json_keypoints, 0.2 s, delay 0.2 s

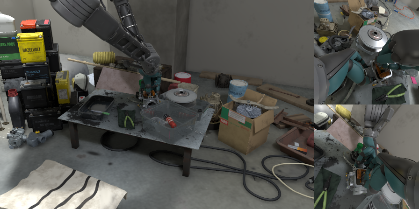R 487 21 97, 0 0 -100, 26 96 0, 0, tips 18 38 105, 19 54 108, 6 43 70, -10 41 62. L 477 68 59, -28 -69 -66, -89 -8 46, 18, tips 15 -23 125, 15 -68 125, 7 -45 63, -10 -43 56. Base. Camera 459 -1126 639, 4 89 -46, 100 -4 2
{"right": {"points": [486.9, 20.7, 217.1, 484.7, 11.5, 97.0, 490.0, 30.8, 97.1], "thumb": [18.4, 37.6, 105.4], "index": [19.4, 53.9, 107.7], "middle": [6.3, 43.3, 70.0], "ring": [-9.8, 40.8, 62.1]}, "left": {"points": [510.7, 151.5, 138.5, 460.2, 66.8, 67.6, 493.8, 69.7, 50.3], "thumb": [15.1, -23.3, 124.6], "index": [14.9, -67.9, 125.4], "middle": [6.6, -44.5, 63.0], "ring": [-10.0, -43.4, 55.7]}, "base": [0.0, 0.0, 0.000]}

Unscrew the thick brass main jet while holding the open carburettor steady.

{"right": {"points": [487.2, 17.2, 217.0, 484.9, 7.3, 97.0, 490.2, 26.6, 97.0], "thumb": [17.9, 41.3, 104.7], "index": [20.2, 47.4, 104.9], "middle": [6.2, 43.3, 70.7], "ring": [-9.8, 40.8, 62.0]}, "left": {"points": [510.5, 149.6, 138.4, 466.8, 65.3, 64.1, 487.2, 67.1, 53.7], "thumb": [17.0, -32.5, 122.7], "index": [16.3, -58.9, 123.4], "middle": [6.6, -44.6, 63.0], "ring": [-10.0, -43.5, 55.7]}}
